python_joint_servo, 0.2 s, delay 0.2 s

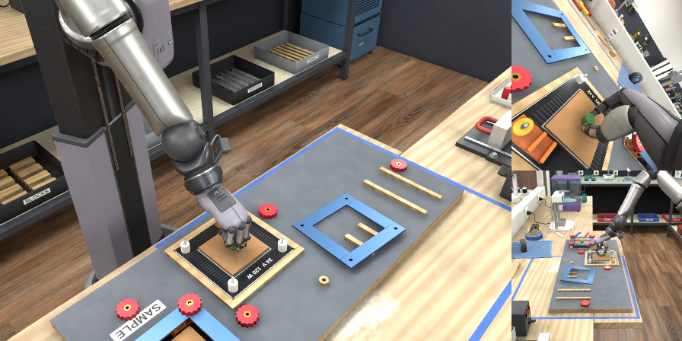R joints 152 38 -21 115 31 15 -54, 451 -386 48, 0 0 -100, 92 -40 -1, 8, tips 13 23 104, 14 50 105, 6 38 53, -8 36 47. Torso joints 778. Camera 690 -921 660, -28 74 -61, 94 35 0
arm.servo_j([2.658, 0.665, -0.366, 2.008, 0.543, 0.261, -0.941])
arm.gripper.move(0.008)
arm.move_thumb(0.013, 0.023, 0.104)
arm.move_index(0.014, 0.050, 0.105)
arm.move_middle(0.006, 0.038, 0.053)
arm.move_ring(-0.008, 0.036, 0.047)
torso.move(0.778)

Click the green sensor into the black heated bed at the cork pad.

arm.servo_j([2.639, 0.686, -0.354, 1.997, 0.530, 0.272, -0.941])
arm.gripper.move(0.000)
arm.move_thumb(0.015, 0.045, 0.096)
arm.move_index(0.017, 0.028, 0.096)
arm.move_middle(0.005, 0.038, 0.053)
arm.move_ring(-0.008, 0.035, 0.048)
